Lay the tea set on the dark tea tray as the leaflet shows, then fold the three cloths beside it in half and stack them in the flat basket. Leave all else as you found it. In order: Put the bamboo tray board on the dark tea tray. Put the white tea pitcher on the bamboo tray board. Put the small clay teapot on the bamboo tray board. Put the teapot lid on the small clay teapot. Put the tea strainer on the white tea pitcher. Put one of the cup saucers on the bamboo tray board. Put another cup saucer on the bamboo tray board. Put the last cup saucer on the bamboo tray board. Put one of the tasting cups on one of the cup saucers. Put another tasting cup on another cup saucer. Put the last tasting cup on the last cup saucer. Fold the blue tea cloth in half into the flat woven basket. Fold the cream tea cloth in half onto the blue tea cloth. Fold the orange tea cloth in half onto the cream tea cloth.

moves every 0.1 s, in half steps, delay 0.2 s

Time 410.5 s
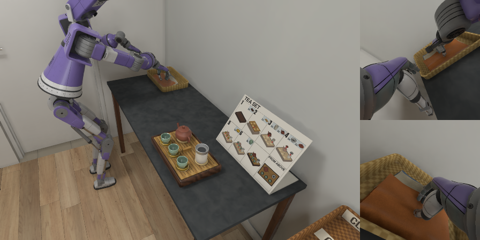C535 R469707684505600502589495546024t515527624i521567625m504567625r487567621e431639600 L414677696500600500411500454096t515512623i521394624m504393625r487393621e324656699

R500500500
Rr500498500
Rt501505499i500498499m500498499r500495500
Rt501510498i500495499m500497499
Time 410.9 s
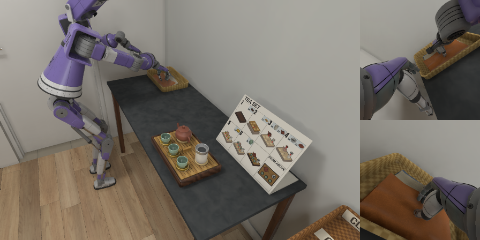C535 R469707684505600502589495546024t515528624i521567625m504566625r487567621e430640600 L414677696500600500411500454096t515512623i521394624m504393625r487393621e324656699

Rt501511497i500494499m500497499
Rr500498500
Rt500504499m500498500r500498500
Rt500499501i499500500
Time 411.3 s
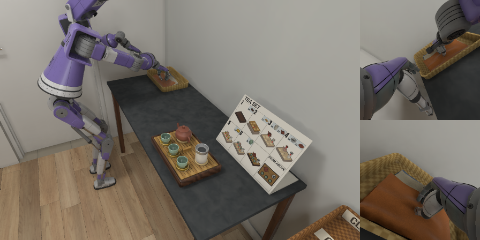C535 R469707684505600502589495546012t516536622i521562624m504564624r487562621e430640600 L414677696500600500411500454096t515512623i521394624m504393625r487393621e324656699

Rt499496502i500502501r500498500
hold
R502500500t500495502i500503501m500502501r500501500
R504500501500502500500t500491502i500506501m500505501r500507500
R507500502t500489501i500508500m500508500r500511500
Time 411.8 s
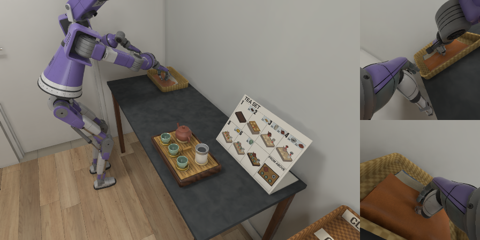C535 R469707684505600502589495546012t515535623i521562625m504562624r487560621e430640600 L414677696500600500411500454096t515512623i521394624m504393625r487393621e324656699

R507502502t499489500i500507500m500507500r500510500
R507502502t499491500
R505502505t499492500i500503500
R505502505
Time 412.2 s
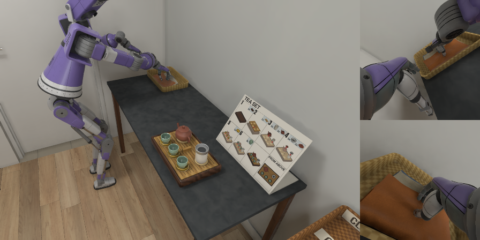C535 R471707685505600502589495545029t515526624i521570625m504570625r487570621e430639601 L414677696500600500411500454096t515512623i521394624m504393625r487393621e324656699

R507502502t500495501i500502501
R507502502t500498501i500502501r500499500
R507502502t501507500i500498500m500499500r500495500
R505502503t501515497i500494498m500497499
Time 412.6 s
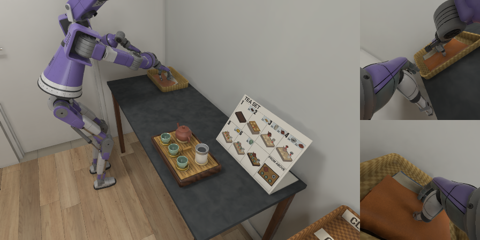C535 R472707686505600502589495545036t515520624i521571625m504570625r487571621e428638603 L414677696500600500411500454096t515512623i521394624m504393625r487393621e324656699

Rt501518496i500492498m500496499r500495500
R502502501t501510498i500495499
Rt500501500i500499500m500498500r500497500
Rt500496502i500501501m500499501
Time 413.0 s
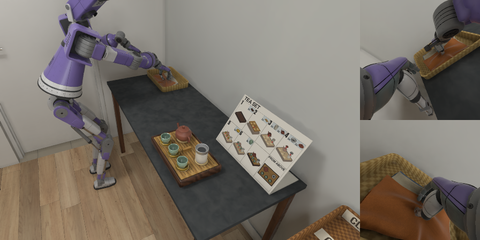C535 R473707686505600502589495545017t516534622i521565624m504568624r487566621e428638604 L414677696500600500411500454096t515512623i521394624m504393625r487393621e324656699

Rt500495502r500498500
Ri500501501r500498500
Rm500499500r500497500
hold
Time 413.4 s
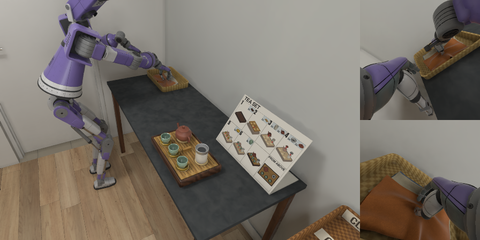C535 R473707686505600502589495545019t516531623i521565625m504566625r487563621e428638604 L414677696500600500411500454096t515512623i521394624m504393625r487393621e324656699

Rt500498500m500499500
R500500498501500496500
R498500499504500491500
R497500497505500488500
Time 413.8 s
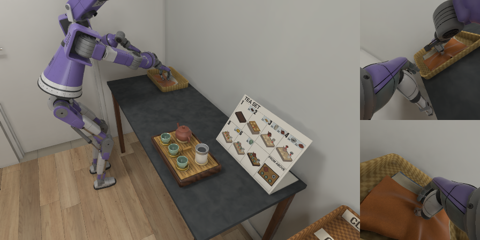C535 R473707686505600502589494545020t516530623i521565625m504566625r487561621e428638604 L414677696500600500411500454096t515512623i521394624m504393625r487393621e324656699

R495500497507498488500t499498501
R495500497506498490500
R493500498505500495500t499495501i500503500m500503500r500508500
R493502496501500498500t500491500i500505500m500505500r500511500
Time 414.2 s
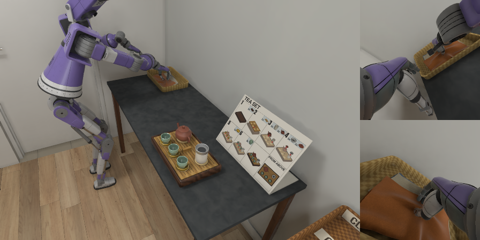C535 R472707686514599507588485545021t516530624i521566625m504565625r487561621e430640601 L414677696500600500411500454096t515512623i521394624m504393625r487393621e324656699

R493502498t500490500
R493502498t500491500
R493502496t500492501
R493502496
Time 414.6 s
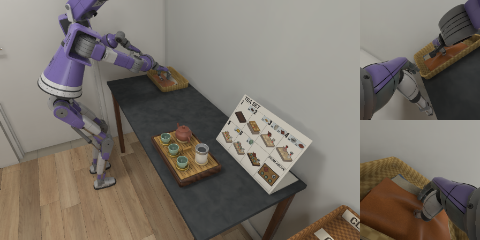C535 R471707685515598508588483545031t515524623i521570625m504570625r487571621e430641598 L414677696500600500411500454096t515512623i521394624m504393625r487393621e324656699

R495502497
R495504497t500496501
hold
hold
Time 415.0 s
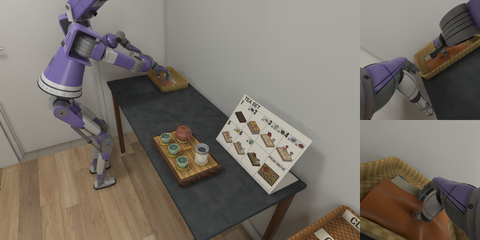C535 R470706685515598508588483545034t515521624i521570625m504570625r487572621e431642597 L414677696500600500411500454096t515512623i521394624m504393625r487393621e324656699

Rt500496501
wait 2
R500498500499500502500t500491501i500504500m500505500r500504500
R500494500497500505500t500490501
R500490500496500507500m500504500
R500488500494502510500
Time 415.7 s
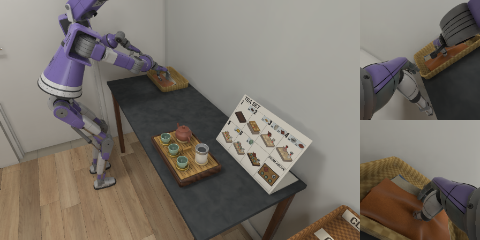C535 R470706684514599507588484545035t515522624i521571625m504571625r487572621e431642597 L414677696500600500411500454096t515512623i521394624m504393625r487393621e324656699

R498488500493500512500t500502499
R496490501492500516500t500505499
R498492500492500518500
R496494501492500518500t500503500
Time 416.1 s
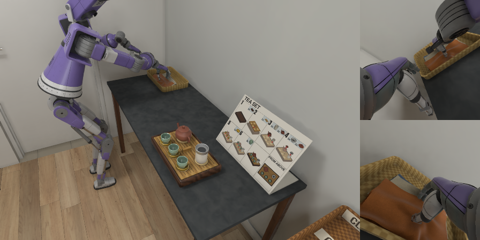C535 R469704684507600503589492545046t515514625i521574625m504575625r487576621e432640598 L414677696500600500411500454096t515512623i521394624m504393625r487393621e324656699

R496496499490500517500e499474521
R496494499490500517500
R498492500492500516500
R498496499493500514500
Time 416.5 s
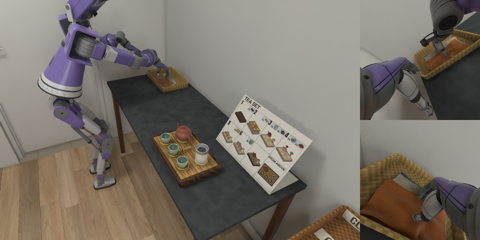C535 R468703684492600496589509545041t515519624i521574625m504575625r487576621e431634603 L414677696500600500411500454096t515512623i521394624m504393625r487393621e324656699

R498498499495500512500
R498498499496500507500
hold
hold
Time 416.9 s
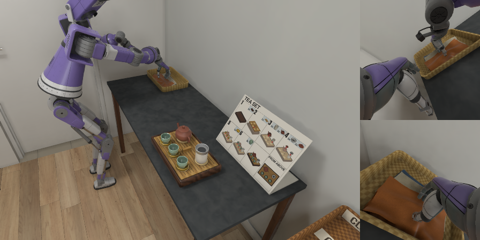C535 R467702683483598492587519545041t515519625i521574625m504575625r487576621e429633606 L414677696500600500411500454096t515512623i521394624m504393625r487393621e324656699

hold
R502502500
R502504500
R500508500
R500510500
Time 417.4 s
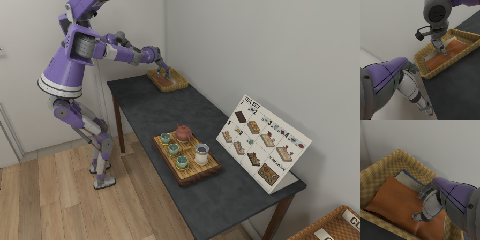C535 R467702683482598491587520544041t515519625i521574625m504575625r487576621e429632607 L414677696500600500411500454096t515512623i521394624m504393625r487393621e324656699

R500510500
R500508500
R500508500
R500510500
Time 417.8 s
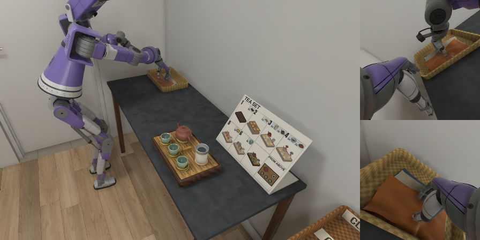C535 R467704683482598491587520544041t515519625i521574625m504575625r487576621e428633608 L414677696500600500411500454096t515512623i521394624m504393625r487393621e324656699

R500510500499500502500
R500508500
R502508501
R500510500
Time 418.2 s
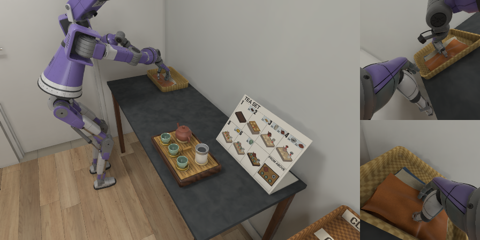C535 R467706683481598490587521544041t515519625i521574625m504575625r487576621e426633609 L414677696500600500411500454096t515512623i521394624m504393625r487393621e324656699

R500500498i500502501
Rm500501501
hold
hold
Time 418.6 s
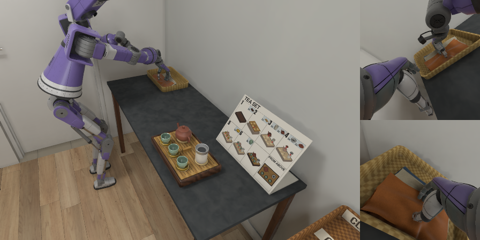C535 R467706683481598490587521544040t515519625i521574625m504574625r487576621e425633610 L414677696500600500411500454096t515512623i521394624m504393625r487393621e324656699

R500502500i501503501
R500502500i501503500
hold
Ri500503500
